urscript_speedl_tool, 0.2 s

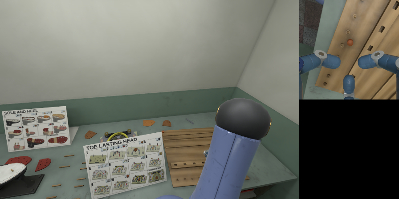R 362 664 358, -1 100 -1, 2 1 100, 29, tips 0 -23 132, 20 12 132, -20 11 132. Base. Camera 807, 0 56 83, 100 0 0

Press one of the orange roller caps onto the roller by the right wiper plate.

speedl(in_tool([-0.037, -0.006, 0.151, -0.03, 0.00, 0.03]), a=5)
rq_move(202)
set_thumb([0.000, 0.000, 0.000])
set_index([0.000, 0.000, 0.000])
set_middle([0.000, 0.000, 0.000])
set_base([0.000, 0.000, 0.00])
